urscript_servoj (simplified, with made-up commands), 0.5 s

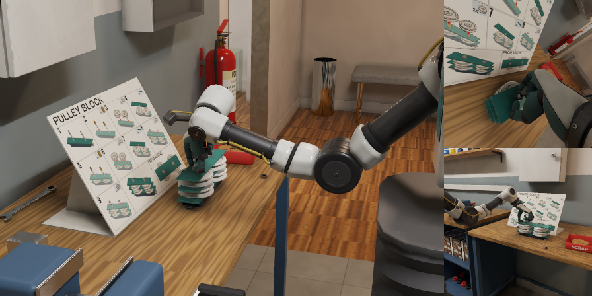R joints 39 5 70 -25 -83 50, 603 -356 935, 1 0 -100, 59 -81 1, 16, tips 17 25 106, 17 69 107, 6 44 74, -10 40 66, -21 39 60. Torso joints 388. Base. Camera 161 1001 1485, 25 -91 -33, -96 -26 0
servoj([0.6749, 0.0900, 1.2217, -0.4314, -1.4524, 0.8646])
rq_move(212)
set_thumb([0.017, 0.025, 0.106])
set_index([0.017, 0.069, 0.107])
set_middle([0.006, 0.044, 0.074])
set_ring([-0.010, 0.040, 0.066])
set_little([-0.021, 0.039, 0.060])
set_torso([0.388])
set_base([0.000, 0.000, 0.0000])

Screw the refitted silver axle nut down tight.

servoj([0.7032, 0.0984, 1.2844, -0.4208, -1.5330, 0.8220])
set_index([0.017, 0.070, 0.107])
